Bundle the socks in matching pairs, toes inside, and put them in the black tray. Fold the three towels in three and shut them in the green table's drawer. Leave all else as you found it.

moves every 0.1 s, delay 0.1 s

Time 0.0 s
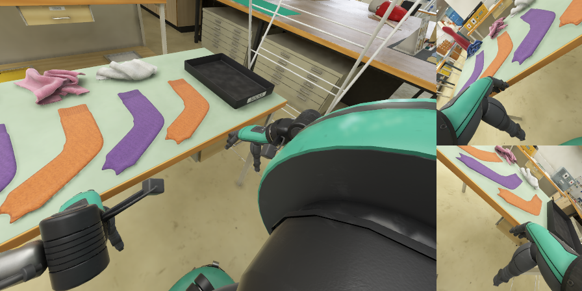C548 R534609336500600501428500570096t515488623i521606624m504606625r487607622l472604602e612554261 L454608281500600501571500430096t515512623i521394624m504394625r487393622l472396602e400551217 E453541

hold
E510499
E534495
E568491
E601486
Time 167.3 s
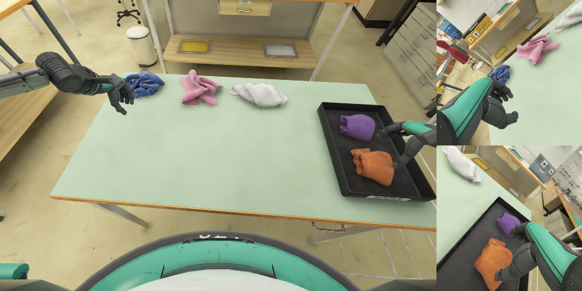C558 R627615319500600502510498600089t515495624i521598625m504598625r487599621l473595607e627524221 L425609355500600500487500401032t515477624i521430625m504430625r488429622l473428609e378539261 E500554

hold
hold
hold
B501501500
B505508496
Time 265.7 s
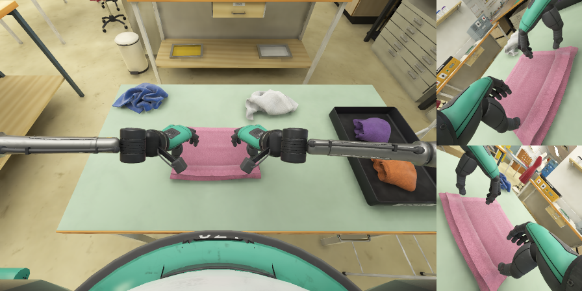C558 R519627319493599513450485585057t515511624i521582626m504583625r487582622l472585609e613556267 L476627319507599513450515415057t515489624i521417626m504417625r487417622l472415610e384548269 E500554

R497501470512509506500 L503502469512491494500e495520482
R497506477511508506500 L504507476511492495500
R496512486509506505500e496517492 L505512485509494496500
R496517497506504503500 L504517496505496497500
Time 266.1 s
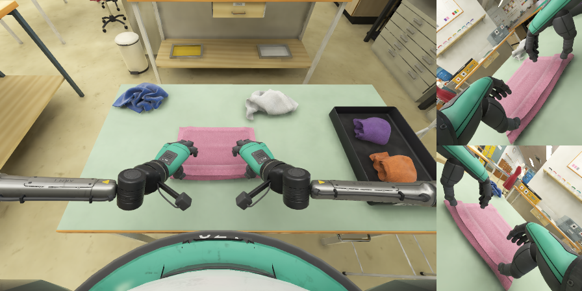C558 R517629310487595529462468587057t515511624i521582626m504583625r487582622l472585609e613564261 L478629310513595529462532413057t515489624i521417626m504417625r487417622l472415610e384556264 E500554

R498518504 L502519504503498499500
R500513504 L500513505
hold
R500500500
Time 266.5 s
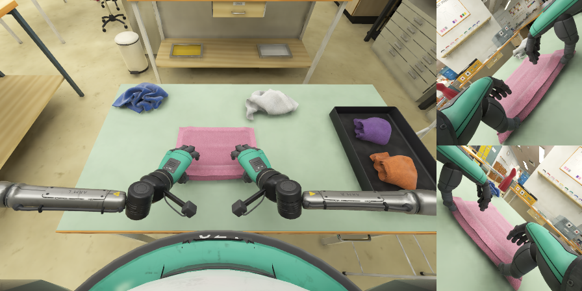C558 R517634311486594531463466587057t515511624i521582626m504583625r487582622l472585609e611566261 L478634311513594532464535414057t515489624i521417626m504417625r487417622l472415610e386560264 E500554

hold
R500500501
R500503503 L500503503
R500505506 L499505507
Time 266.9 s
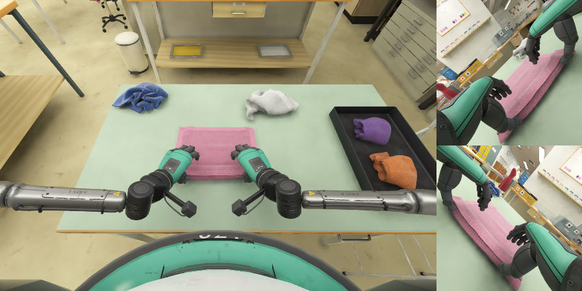C558 R516634312487594531463466587057t515511624i521582626m504583625r487582622l472585609e611567261 L478634311513594532463535414057t515489624i521417626m504417625r487417622l472415610e386560265 E500554

R501504508 L499504509
R502502510 L499502509
R501501510 L499501510
R501500510 L499500510
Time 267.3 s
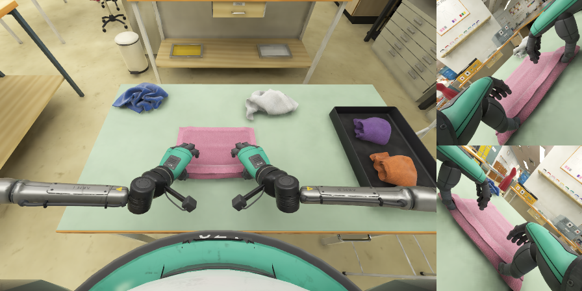C558 R517635316487594531463466587056t515511624i521582626m504583625r487582622l472585609e611567262 L478636315513594532463534414057t515489624i521417626m504417625r487417622l472415610e386560266 E500554

R502500510 L498499510
R502499509 L498500509
R501499506 L499500506
hold
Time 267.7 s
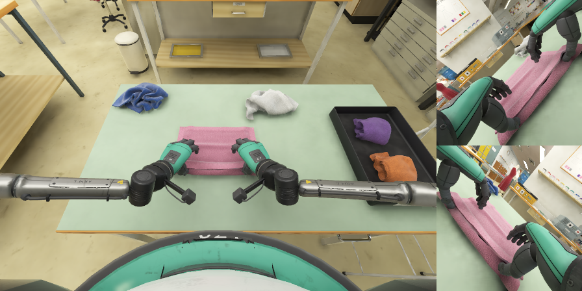C558 R517635319487594531463466587056t515511624i521582626m504583625r487582622l472585609e610566263 L477636319513594532463534414057t515489624i521417626m504417625r487417622l472415610e387560266 E500554

hold
hold
R500496501 L499495501
R500492504 L499492504
R501492507 L499492507
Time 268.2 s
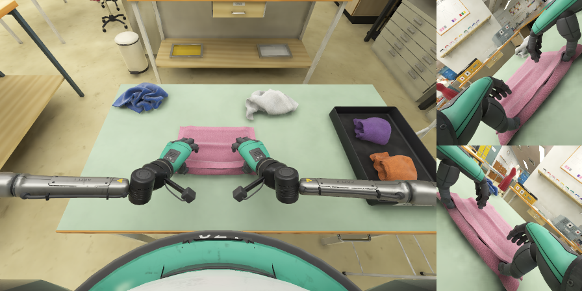C558 R518634320487594531463466587056t515511624i521582626m504583625r487582622l472585609e611566263 L477634319513594532463535414057t515489624i521417626m504417625r487417622l472415610e386559266 E500554

R502494509 L499494509e500493504
R502497511 L498497510
R502498512 L498498511
R502500511 L498501511
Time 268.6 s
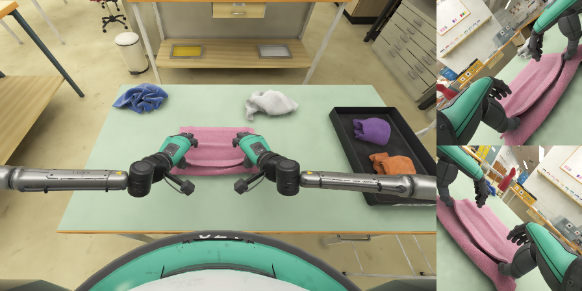C558 R518633324487594531463466587056t515511624i521582626m504583625r487582622l472585609e611565264 L476633323513594532463534414057t515489624i521417626m504417625r487417622l472415610e386557268 E500554

R502500511 L498500512
R502500511 L498500512
R502501511e498497506 L497500512
R502501511 L497501511
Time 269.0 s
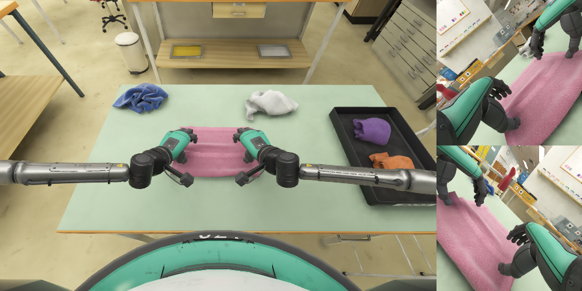C558 R519633329487594531463466587056t515511624i521582626m504583625r487582622l472585609e610564266 L475633329513594532463534414057t515489624i521417626m504417625r487417622l472415610e387557269 E500554

R502502510 L498502510
R501500507 L499501506
hold
L500499500
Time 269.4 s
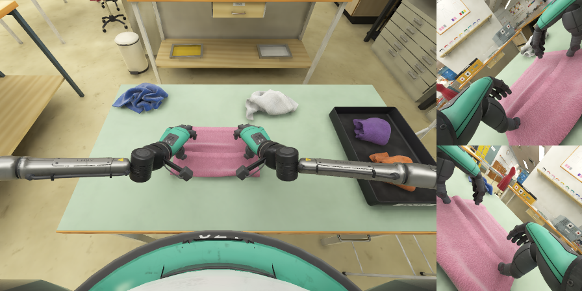C558 R520633332487594531463466587056t515511624i521582626m504583625r487582622l472585609e609563267 L475633331513594532463534414057t515489624i521417626m504417625r487417622l472415610e388557270 E500554

R500500499
hold
hold
R502497495498503499500t500507500i500494500m500495500r500494500l500495500 L498497495498498500500t500493500i500505500m500506500r500506500l500504500
R504493489496506498500t500512500i500489500m500489500r500489500l500489500 L496494490496495501500t500488500i500511500m500511500r500511500l500510500
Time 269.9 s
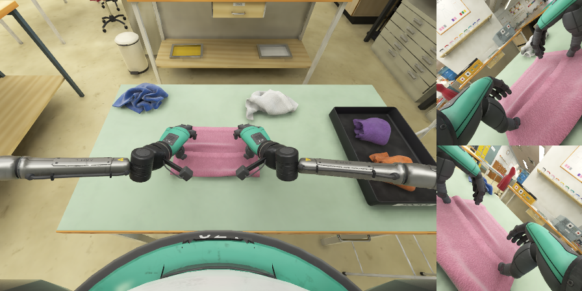C558 R520633331487594530464467587054t515512624i521581626m504582625r487581622l472583609e609563267 L475633331513594531464534413055t515488624i521418626m504419625r487418622l472416610e387557269 E500554

R506492484494508498500t500506500i500498500m500499500r500495500l500495500 L494492486494492502500t500494500i500502500m500501500r500505500l500506500
R508494480492509498500t501518497i499492498m500496499r500496500l500495500 L493494482492490503500t501482497i500508498m500504499r500505500l500506500e498494501
R509498474490510497500t500501500i500496500m500496500r500497500 L492497477490489503500t500499500i500504500m500504500r500503500l500501500e498494501
R509500471490511497500t500500501i500496500m500495500l500497500 L491500474489489503500t500499500m500505500l500503500
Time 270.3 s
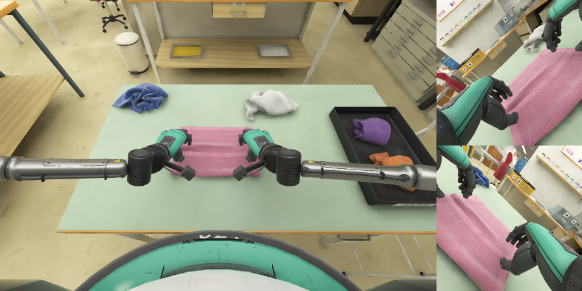C558 R523631323494597522475478594031t515527623i521571625m504575625r487573622l472575609e611562266 L471631323507597522475523406031t515473623i521428625m504426625r487427622l472424610e386554269 E500554

R507502472490511497500m500496501 L492502475489490503500t500501501m500500501
R506503475490509498500t501512498i500495499m500498500 L495503478490491502500t501483496i500508498m500503499
R503507482493506498500t500500499i500500501m500499500e498502502 L498506483494494502500t500501501i500501500m500501500
R501509488496503499500t500498500i500501500 L499509488497497501500
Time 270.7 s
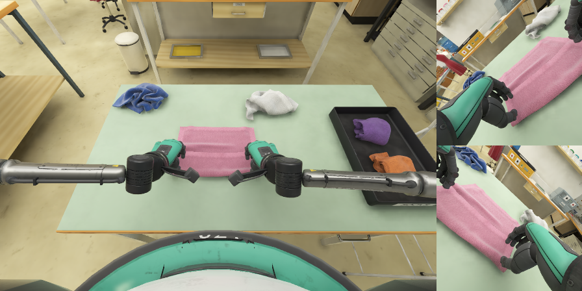C558 R526633312498600510487490599025t516529623i521568625m504571625r487571622l472574609e611563265 L469632314502599510487510401021t515467622i521433625m504429625r487428622l472426610e386555269 E500554

R500507494 L500507494i500496501
L500503498
hold
L500500500
hold
